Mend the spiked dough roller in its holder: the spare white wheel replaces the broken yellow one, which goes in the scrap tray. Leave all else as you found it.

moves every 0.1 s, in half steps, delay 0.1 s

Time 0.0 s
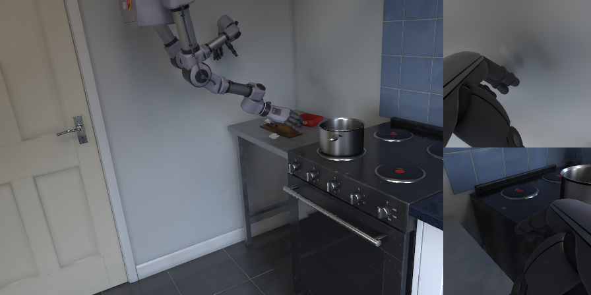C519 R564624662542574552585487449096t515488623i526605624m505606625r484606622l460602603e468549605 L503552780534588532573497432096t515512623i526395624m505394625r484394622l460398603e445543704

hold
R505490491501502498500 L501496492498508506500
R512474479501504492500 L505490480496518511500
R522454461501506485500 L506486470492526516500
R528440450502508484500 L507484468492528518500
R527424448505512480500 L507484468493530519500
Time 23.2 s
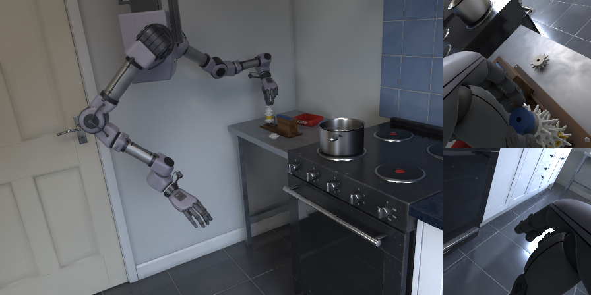C519 R456682564531595510567485427096t515488623i526605624m505606625r484606622l460602603e374575570 L553621763502600500486500599037t515479624i523427625m505427625r489460566l473462559e492557740

L499496494500510504500
hold
hold
hold
hold
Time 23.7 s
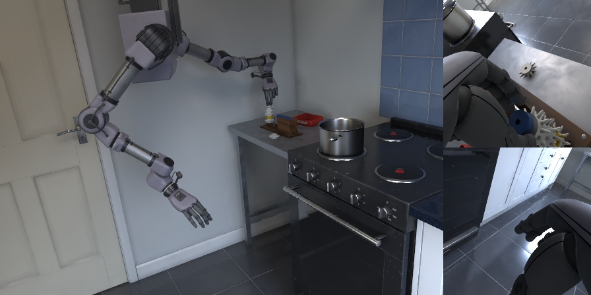C519 R456682564531595510567485427096t515488623i526605624m505606625r484606622l460602603e374575570 L553621763500600500494499600037t515479624i523427625m505427625r489460566l473462559e495555739

L502500500i500501500
Lt500496500i500504500m500504500
Lt500495500i500505500
L500500500i500505500m500504500
Lt500501500i500505500m500504500
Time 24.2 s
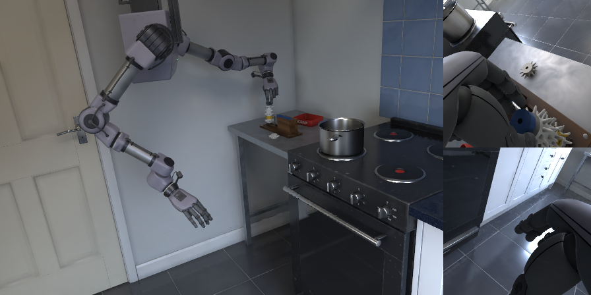C519 R456682564531595510567485427096t515488623i526605624m505606625r484606622l460602603e374575570 L553621763500600501494499600031t515476624i522431625m505431625r489460566l473462559e496553739

Li500505500m500504500
Li500505500m500504500
Li499505500m500505500
hold
Li500500499m500505500
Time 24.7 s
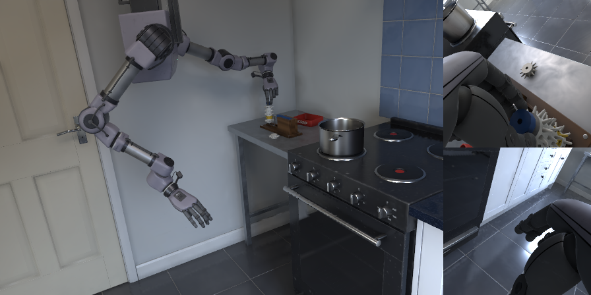C519 R456682564531595510567485427096t515488623i526605624m505606625r484606622l460602603e374575570 L553621763500600500494500600026t515478624i522438626m505437625r489460566l473462559e496553739

Lt500498500i500502499m500501500
L500500502500496500500t501492499i500505499m500502499r500500499
L500500502500480500500t501488498i499507499m500504498r500500497l500500497
L500502502500464500500t501486497i499508498m500505497
L498502502500456500500m500506498r500500497
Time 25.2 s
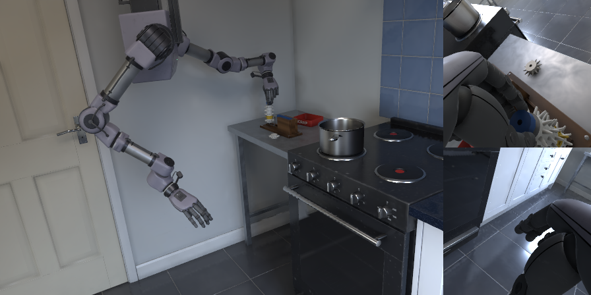C519 R456682564531595510567485427096t515488623i526605624m505606625r484606622l460602603e374575570 L553621763500600501481499598022t514476624i522439626m505439625r489460563l473462557e489560741

L500500502500444498500t502485496i499509497m500507497r500500497l500500498
L502502504500418498500t503483496i499510497m500508497l500500498
L500502504500396500500r500500497l500500498
L500500502500386500500t502484496l500499498
L500500502500386498500r500499497l500499498
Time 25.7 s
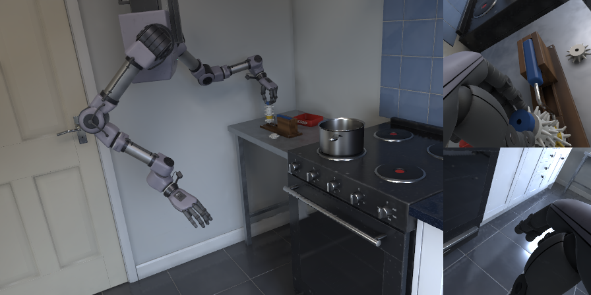C519 R456682564531595510567485427096t515488623i526605624m505606625r484606622l460602603e374575570 L554621763498600501420498559022t515475624i522439626m505439625r489460559l473462554e462573750

L500500502500384496500
L500500504502386496500r500499498l500499498
L500500504502386498500
L500500504502386498500
L500500504502386500500r500498499l500499499
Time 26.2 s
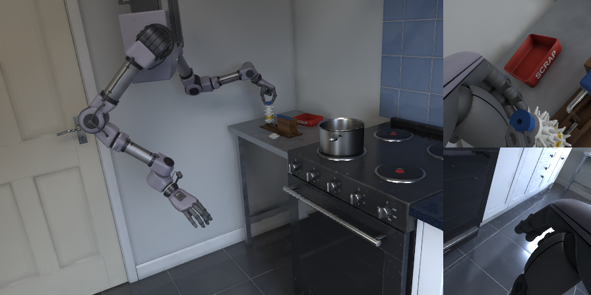C519 R456682564531595509567485427096t515488623i526605624m505606625r484606622l460602603e374575570 L554621764500600499407500463022t515475624i522439626m505439625r488459556l472461552e452585740

L498500504502384500500
L498500502502386500500
L498500502502388502500
L498500502502388502500
L498500500500386502500
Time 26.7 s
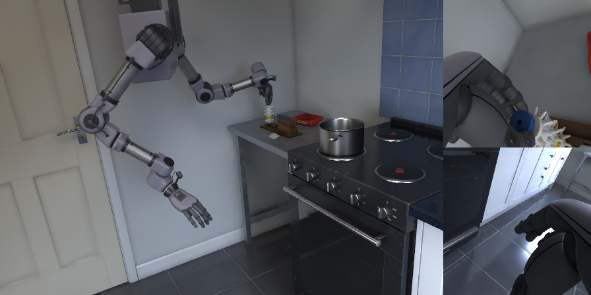C519 R456682564531595509567485427096t515488623i526605624m505606625r484606622l460602603e374575570 L554621765501600499483500402022t515476624i522440626m505439625r488457556l472460551e471589719

L496500498500384502500
L498500498500386504500
L498500498500388504500
L498500496500396502500
L498500496500412502500
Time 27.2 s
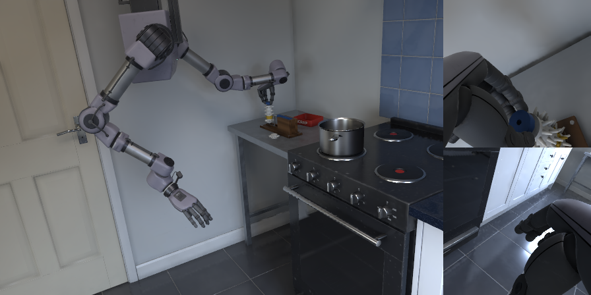C519 R456682564531595510567485427096t515488623i526605624m505606625r484606622l460602603e374575570 L553620765501600500574500432022t514476624i522440626m505439625r488457556l472460551e496571714

L500500496500432502500
L500500496498450500500
L498500496498472500500
L498500498
hold
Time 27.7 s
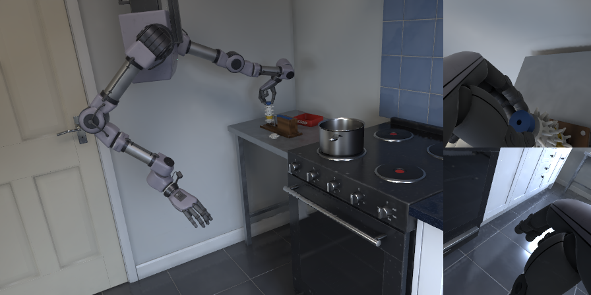C519 R456682564531595510567485427096t515488623i526605624m505606625r484606622l460602603e374575570 L553620764500600500594500465022t514476624i522440626m505439625r488457556l472460551e508554716

hold
Lt502490498i500506498m500505498
L500500500500502500500t500498500i500501500m500501500
Lt500501500i500499500m500499500
L500500500500506500500
L502500500500526500500t500500499i500499500m500499500
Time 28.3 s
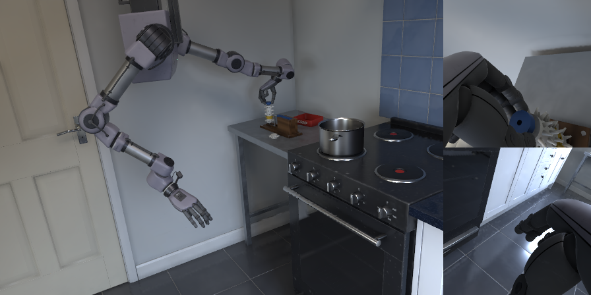C519 R456682564531595510567485427096t515488623i526605624m505606625r484606622l460602603e374575570 L553620764500600500593500464025t514478625i522438626m505438625r488457556l472460551e507555716

L502502500500548500500t500501500i500499500m500499500
L498502500500566500500t500504500i500496500m500496500
L500502502500586500500t500507500i501491499m500490499r500502504l500502503
L502500502500604500500t500504500i501491500m500491500r500501505l501502505
L502502500500612500500t500501500m500495500r500501505l501502506
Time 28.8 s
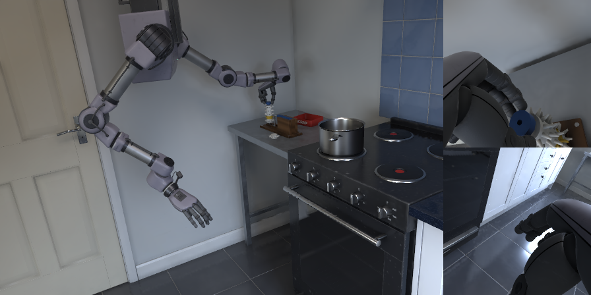C519 R456682564531595510567485427096t515488623i526605624m505606625r484606622l460602603e374575570 L553620765500600500559500420037t514483624i522431625m505430625r488458558l473461553e490578714

L502500500500612498500t501498500i500498500r500501505l500501505
L502500502500612498500t501497500r500501505
L504498502500614498500t500497500r500501504l500500502
L504500500500614498500
L504498500500612498500
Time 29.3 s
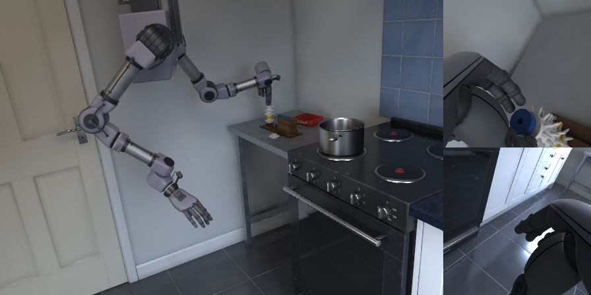C519 R456682564531595510567485427096t515488623i526605624m505606625r484606622l460602603e374575569 L553621764499600500463500407038t515480624i523428625m505428625r489460565l473462559e464590723

L502498500500614498500t500499500
L502498498498614498500
L502500498498612500500
L504498498498614500500
L502498500496612498500
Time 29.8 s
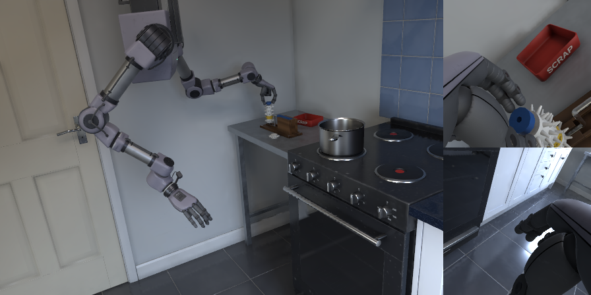C519 R456682564531595510567485427096t515488623i526605624m505606625r484606622l460602603e374575569 L554621764499600502401499483037t515479624i523428625m505428625r489460566l473462559e451581745

L502498500496612498500
L500498502496612500500
L500496502496612500500
L500496500496612500500
L500496498498606500500
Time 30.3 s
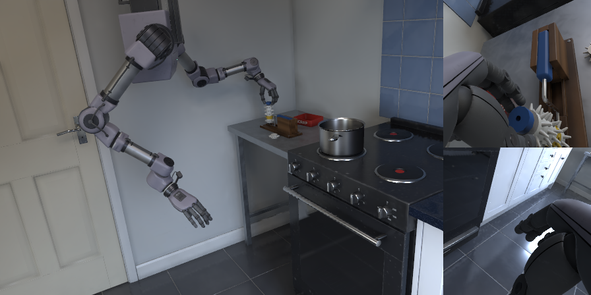C519 R456682564531595510567485427096t515488623i526605624m505606625r484606622l460602603e374575570 L553621764500600501433499574037t515479624i523428625m505428625r489460566l473462559e470570748

L502496496498582500500
L500496496498564502500
L498498498498552504500
L500496496498534502500
L501494494498516502500
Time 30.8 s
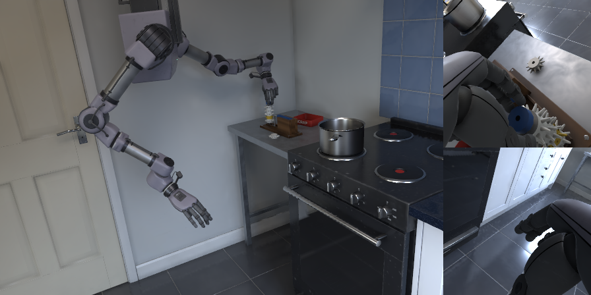C519 R456682564531595510567485427096t515488623i526605624m505606625r484606622l460602603e374575570 L553621763501600500491500600037t515479624i523428625m505428625r489460566l473462559e495554739

hold
hold
L500500498i500501500m500501500
L498500498500498500500t500496500i500505500m500504500
L496500498m500505500
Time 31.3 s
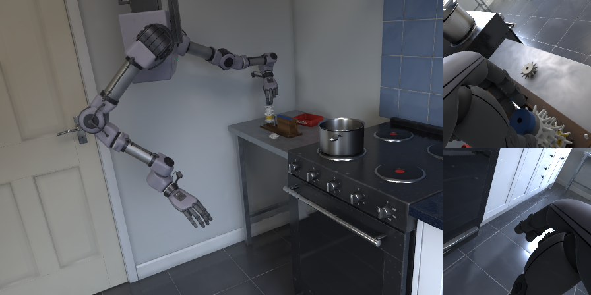C519 R456682564531595510567485427096t515488623i526605624m505606625r484606622l460602603e374575570 L553621763500600500495500600036t515479624i523428625m505428625r489460566l473462559e495554739

Lt500496500i499506500m500505500
Lt500501500i499506500m500505500
Li499506500m500505500
Li499506500m500505500
Li500501500m500505500
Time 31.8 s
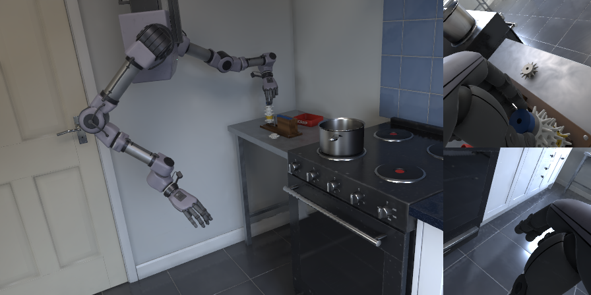C519 R456682564531595510567485427096t515488623i526605624m505606625r484606622l460602603e374575570 L553620763500600500494500600026t514478624i522437626m505437625r489460566l473462559e494556739

Lm500505500
L500500502500496500500t501495499i500504498m500501499
L500502502500478500500t501488498i499508498m500503498r500500498l500500498
L500502502502456500500t501486497i499508498m500504497r500500497
L498500502500440500500t502486497m500505498r500500497l500500497
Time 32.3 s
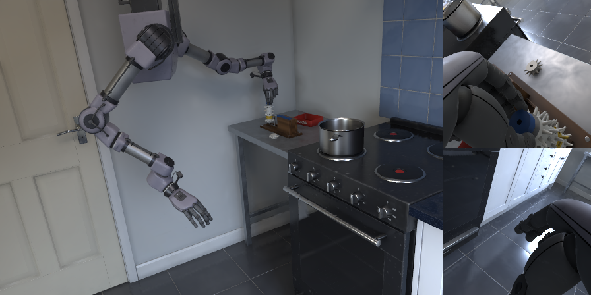C519 R456682564531595510567485427096t515488623i526605624m505606625r484606622l460602603e374575570 L553621763500600501479499598023t514476624i522439626m505439625r489460564l473462558e487562742

L500500502500420500500t503486497i499509497m500506497r500500497
L502500504500400500500t503484496i499510497m500507497r500500497l500500498
L500500502500388498500t503483496i499511497r500500497l500500498
L500500500500386498500r500499497l500500498
L500500500500386498500r500499497l500499498
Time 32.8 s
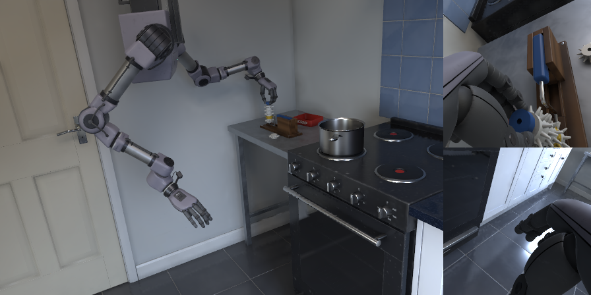C519 R456682564531595510567485427096t515488623i526605624m505606625r484606622l460602603e374575570 L553620763498600501411498546022t514475624i522439626m505439625r489459559l473462554e458574750

L500500502500388496500
L500500502500386496500i499511496r500499498l500499498
L500500502502384498500
L500500504502386500500
L500500504502386500500r500499499l500499499
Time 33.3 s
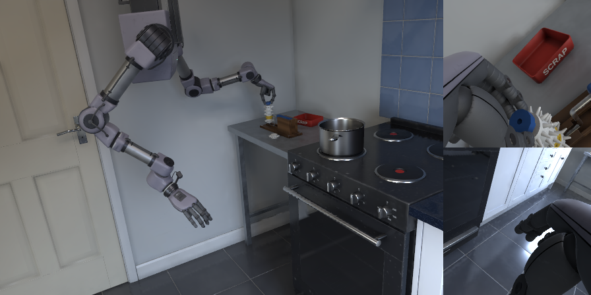C519 R456682564531595509567485427096t515488623i526605624m505606625r484606622l460602603e374575570 L553620764500600499413500450022t514476624i522439626m505439625r488458556l473461552e453587737

L500500502502384500500
L498500502502386502500
L498500500502386502500
L498500500502386502500
L498500498500388502500
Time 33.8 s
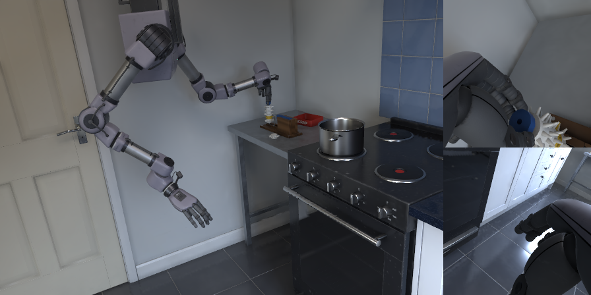C519 R456682564531595509567485427096t515488623i526605624m505606625r484606622l460602603e374575570 L553620764501600499498499400022t514476624i522439626m505440624r488457556l472460551e474588717

L498500498500388502500
L498500498500386502500
L498500496500388502500
L498498496500402504500
L498500496500420502500
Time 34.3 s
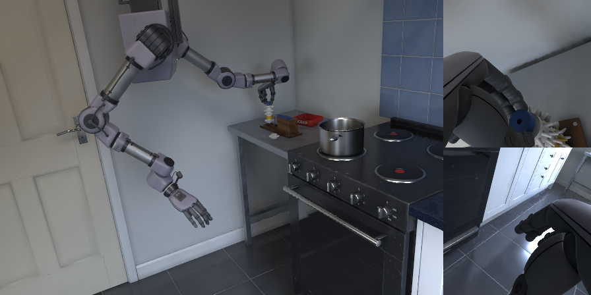C519 R456682564531595510567485427096t515488623i526605624m505606625r484606622l460602603e374575570 L553620764501600500581500442022t514476624i522439626m505439625r488457556l472460551e499568714

L498500496500444502500
L498498496500470500500
L500500498498492500500
hold
hold
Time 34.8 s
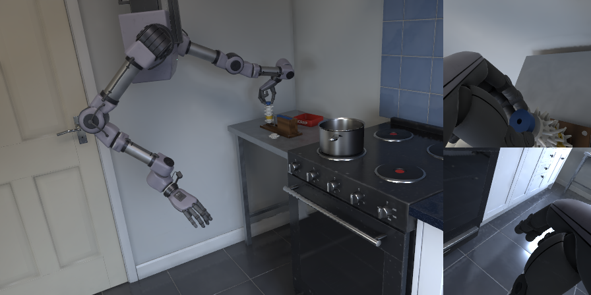C519 R456682564531595510567485427096t515488623i526605624m505606625r484606622l460602603e374575570 L552620764500600500594500465022t514476624i522439626m505439625r488457556l472460551e507555716

hold
Lt501492498i500506498m500503499
Lt499500500i500501500m500501500
L500500500500502500500t500501500i500499500m500499500
L500500500500508500500
L500500500500530500500t501500500i500499500m500499500
L500500500500556500500t500501500i500499500m500499500
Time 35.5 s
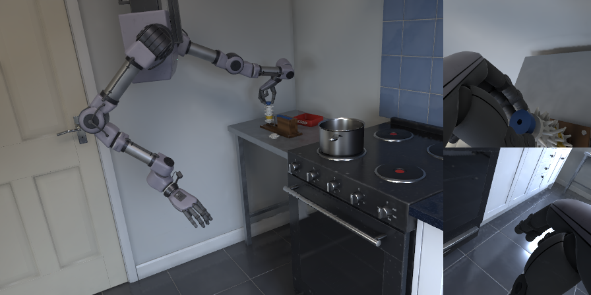C519 R456682564531595510567485427096t515488623i526605624m505606625r484606622l460602603e374575570 L552620764500600500592500461025t514478624i522437626m505438625r488457556l472460551e504560715

L500502500500580500500t500504500i501495500m500495500r500500501
L502502502500598500500t500506500i501490499m500490500r500502505l500501504
L502500502500608500500t501503500r500503506
L500500500502610500500t501500500r500502507l500501505
L502500500502612500500t500498500i500499500r500501505l500501504
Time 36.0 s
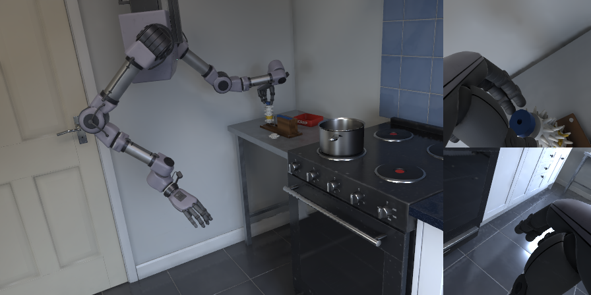C519 R456682564531595510567485427096t515488623i526605624m505606625r484606622l460602603e374575570 L553620764500600499535500406040t515482624i523428625m505428625r489460561l473461555e482584715

L502500500500614500500t500497500r500500504l500501504
L504500502500614498500
L504500500500612498500
L502500500498614498500
L502500498498614500500
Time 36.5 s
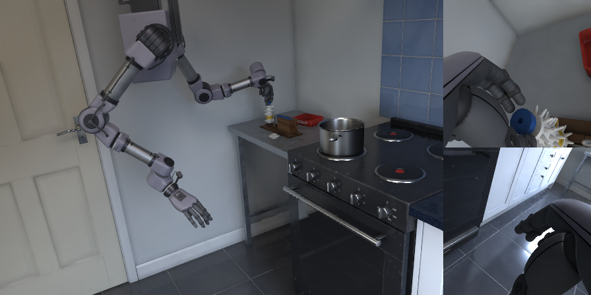C519 R456682564531595510567485427096t515488623i526605624m505606625r484606622l460602603e374575569 L553620764499600501438500421037t515479624i523427625m505428625r489460566l473462559e458590729

L502498500498612500500
L504498498496610498500
L502498500496614498500
L500498500496612498500
L500498500498610500500
